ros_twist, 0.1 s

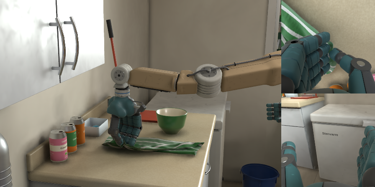R 595 -352 849, 52 84 -13, 85 -53 -2, 156, tips 0 -96 181, 43 93 184, 14 93 184, -14 93 184, -43 93 184. L 385 815 988, 1 0 -100, -36 93 0, 0, tips 0 16 181, 43 -6 184, 14 -6 184, -14 -6 184, -43 -6 184. Camera -901 1495 1521, 84 -50 -23, -51 -86 0

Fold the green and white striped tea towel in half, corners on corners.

right_twist: {linear: {x: 0.000, y: 0.000, z: 0.000}, angular: {x: 0.00, y: 0.00, z: 0.00}}
right_gripper: {position: 0.156}
right_thumb: {thumb_x: 0.000, thumb_y: 0.000, thumb_z: 0.000}
right_index: {index_x: 0.000, index_y: 0.000, index_z: 0.000}
right_middle: {middle_x: 0.000, middle_y: 0.000, middle_z: 0.000}
right_ring: {ring_x: 0.000, ring_y: 0.000, ring_z: 0.000}
right_little: {little_x: 0.000, little_y: 0.000, little_z: 0.000}
left_twist: {linear: {x: 0.077, y: -0.018, z: 0.068}, angular: {x: 0.04, y: -0.03, z: 0.57}}
left_gripper: {position: 0.000}
left_thumb: {thumb_x: 0.000, thumb_y: 0.000, thumb_z: 0.000}
left_index: {index_x: 0.000, index_y: 0.000, index_z: 0.000}
left_middle: {middle_x: 0.000, middle_y: 0.000, middle_z: 0.000}
left_ring: {ring_x: 0.000, ring_y: 0.000, ring_z: 0.000}
left_little: {little_x: 0.000, little_y: 0.000, little_z: 0.000}
